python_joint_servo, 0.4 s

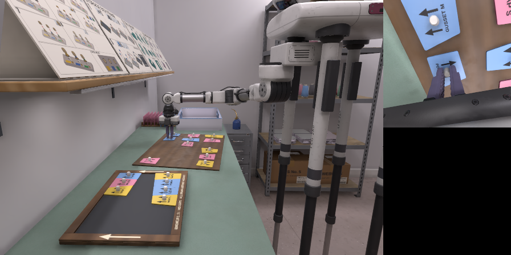R joints 76 79 -88 77 78 -90 102, 722 -359 24, -1 -1 -100, -98 18 0, 12. Torso joints 644. Base. Camera 553 1024 410, 3 -97 -23, -100 -3 -1
arm.servo_j([1.319, 1.379, -1.535, 1.350, 1.369, -1.569, 1.776])
arm.gripper.move(0.012)
torso.move(0.644)
base.move(0.000, 0.000, 0.000)

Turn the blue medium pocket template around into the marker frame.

arm.servo_j([1.320, 1.394, -1.518, 1.361, 1.380, -1.591, 1.781])
arm.gripper.move(0.000)
